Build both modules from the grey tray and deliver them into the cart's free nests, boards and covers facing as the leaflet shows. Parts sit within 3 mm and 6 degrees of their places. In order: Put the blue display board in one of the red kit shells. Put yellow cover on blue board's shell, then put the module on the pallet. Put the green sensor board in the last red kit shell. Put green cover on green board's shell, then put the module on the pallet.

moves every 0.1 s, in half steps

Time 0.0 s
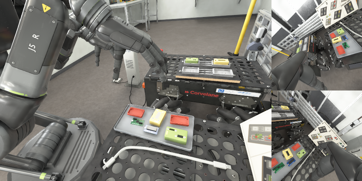C536 R495540322500600500600500493096t515488623i521606624m504606625r487607622l472604602e424544288 L455565401500600500400500507096t515512623i521394624m504394625r487393622l472396602e374562430

R498498499 L498498499
B499503497
B498510490
B497520479
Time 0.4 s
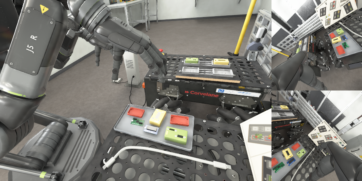C536 R494540321500600500600500491096t515488623i521606624m504606625r487607622l472604602e423544289 L456565401500600500400500509096t515512623i521394624m504394625r487393622l472396602e375562431

B495530468
B494539459
B493547451
B493555443
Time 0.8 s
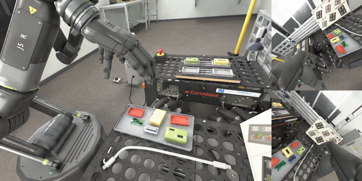C536 R488540322500600500598500481096t515488623i521606624m504606625r487607622l472604602e414544298 L459565405500600500402500519096t515512623i521394624m504394625r487393622l472396602e383562445

B492560437
B492565432
B491567431
B491568429
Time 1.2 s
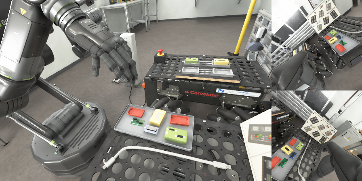C536 R477540325500600500591500459096t515488623i521606624m504606625r487607622l472604602e401544315 L467565412500600500409500541096t515512623i521394624m504394625r487393622l472396602e399562465

B492568429
B492567430
B492563435
B492558440
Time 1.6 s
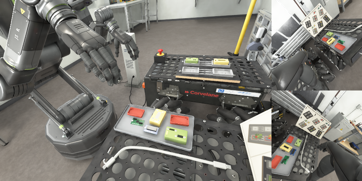C536 R468540329500600500581500442096t515488623i521606624m504606625r487607622l472604602e391544335 L476565417500600500419500558096t515512623i521394624m504394625r487393622l472396602e420562483

B493553445
B494544453
B494536462
B495526472
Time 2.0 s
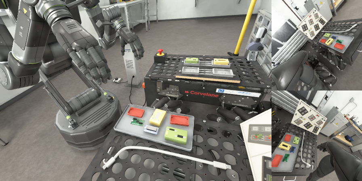C536 R463540333500600500573500432096t515488623i521606624m504606625r487607622l472604602e387544350 L482565419500600500427500568096t515512623i521394624m504394625r487393622l472396602e437562492

B497517482
hold
hold
hold
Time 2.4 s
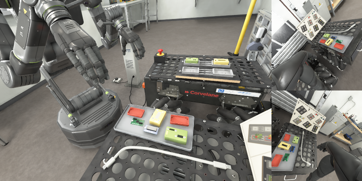C536 R462540333500600500571500430096t515488623i521606624m504606625r487607622l472604602e386544353 L483565418500600500429500570096t515512623i521394624m504394625r487393622l472396602e441562494

hold
hold
hold
hold
hold
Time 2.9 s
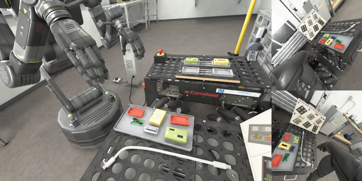C536 R462540333500600500572500430096t515488623i521606624m504606625r487607622l472604602e387544353 L483565419500600500428500570096t515512623i521394624m504394625r487393622l472396602e441562494

R482496490502496496500e477500483 L503496477500498500500
R464496478506492492500e449502467 L508494451500494500500
R439496459513488486500e424510465 L513492419500490500500e550504424
R422496447517484481500 L517490399500486500500e574494414
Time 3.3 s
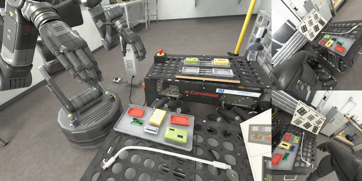C536 R457540330504600504575499433096t515488623i521606624m504606625r487607622l472604602e379545349 L485564410499600500426499567096t515512623i521394624m504394625r487393622l472396602e445563485

R410494440519480480500 L523490386501484498500e581486406
R407494438519480480500 L522488383498484499500e578476403
R406494436521480481500 L521488379498484499500e582464405
R406494436521480481500 L523488379498484499500e583452407
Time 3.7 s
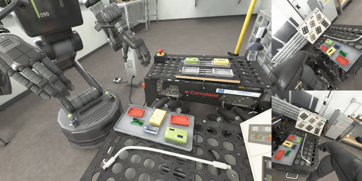C536 R439539318516597518583497444096t515488623i521606624m504606625r487607622l472604602e361548346 L489563387500600500419500559096t515512623i521394624m504394625r487393622l472396602e461558466

R407494437521480481500 L525490380500484500500e577442407
R412494441520480483500 L524490382498484499500e568434407
R425494451519482486500 L522490381498484499500e556430404
R440494461515486489500 L522488381498482499500e529434397
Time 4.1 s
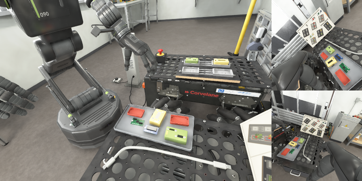C536 R423538307524591534589494454096t515488623i521606624m504606625r487607622l472604602e350546344 L494561364500600501413500550096t515512623i521394624m504394625r487393622l472396602e474546448

R466496479509492493500 L524490382497482501500e500440393
L523488384497484501500
L518490401498488499500e483438408
L514492421498490499500e493438430
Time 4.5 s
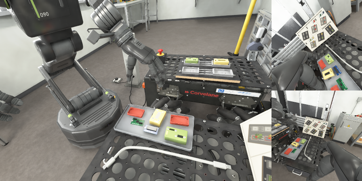C536 R418538304526589539590492457096t515488623i521606624m504606625r487607622l472604602e348545343 L498559341500600501408499540096t515512623i521394624m504394625r487393622l472396602e473533427

L508496456e499458461
L503498484e500482485
L498500499e501500498
hold
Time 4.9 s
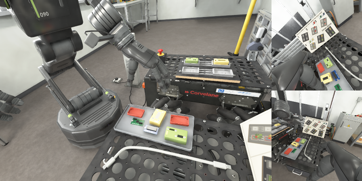C536 R418538304525589539590493457096t515488623i521606624m504606625r487607622l472604602e348545343 L499559335500600501407500537096t515512623i521394624m504394625r487393622l472396602e473528422

hold
hold
hold
R498496504 L500496504
hold
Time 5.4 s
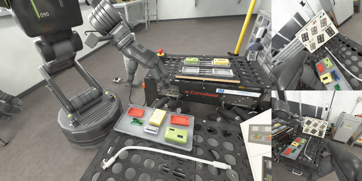C536 R418538304526589539590493457096t515488623i521606624m504606625r487607622l472604602e348545343 L499559335500600500407500537096t515512623i521394624m504394625r487393622l472396602e473528422

hold
R499496502 L499496502
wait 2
R501502503 L499504502
R501514503502500501500e488510493 L499516502e487526495
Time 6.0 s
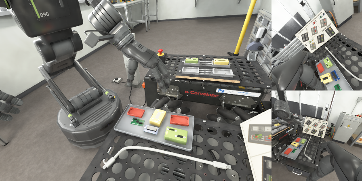C536 R418538304526589539590493457096t515488623i521606624m504606625r487607622l472604602e348545343 L499559335500600500407500537096t515512623i521394624m504394625r487393622l472396602e473528422

R501532503e478526486 L499536502e482556490
R500550500501500503500e471540481 L499552502501500503500e484578487
R502558501e472548484 L501560503e488584488
R501560503e473550486 L501560503e488584488
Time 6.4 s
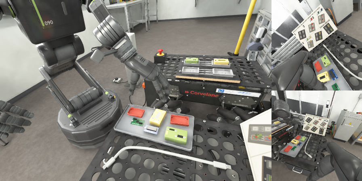C536 R419549304524589539590494457096t515488623i521606624m504606625r487607622l472604602e343552340 L499571335499600501407499537096t515512623i521394624m504394625r487393622l472396602e470541421

R498552504e478550484 L498554504500500500500e492580488
R499544502e484548482 L499546502e496576485
R500542500500500500500e487548479 L499542502e498574484
R499544502e487548479 L499544502e498576484
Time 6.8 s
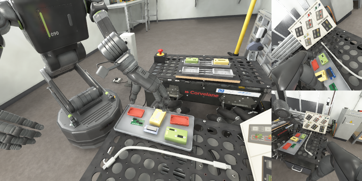C536 R419559304524589540590495457096t515488623i521606624m504606625r487607622l472604602e339562337 L499581335499600501407498537096t515512623i521394624m504394625r487393622l472396602e469557419

R499540502e487548479 L499542502e498574484
R499540502e484546480 L501542503e494574482
R501540503e484544480 L501540503e493574480
R501540503e481542479 L499538502e492574479
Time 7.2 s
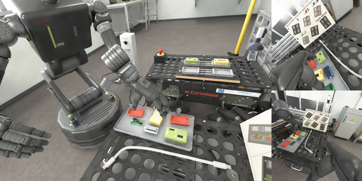C536 R419568304524589540590495457096t515488623i521606624m504606625r487607622l472604602e336571334 L499589335499600501407498537096t515512623i521394624m504394625r487393622l472396602e468573416

R498534504e480540476 L499532502e492572477
R498526504e479534474 L499524502499500497500e490570472
R498512504499500497500e479524472 Le489560469
R499498502e481504479 L500496500499500497500e487532475
